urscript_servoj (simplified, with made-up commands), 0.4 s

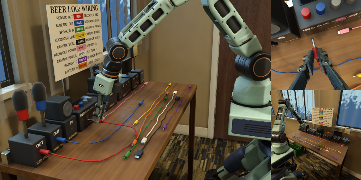R joints -30 32 -3 99 -16 33 42, 574 230 72, 34 -2 -94, -4 -100 1, 14. Torso joints 280. Base. Camera 87 1077 480, 35 -89 -30, -93 -35 -3
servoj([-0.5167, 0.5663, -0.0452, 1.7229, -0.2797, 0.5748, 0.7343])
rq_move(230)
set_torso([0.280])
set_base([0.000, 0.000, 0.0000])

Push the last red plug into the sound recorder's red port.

servoj([-0.4929, 0.5866, -0.0272, 1.7007, -0.2704, 0.5677, 0.6997])
rq_move(255)
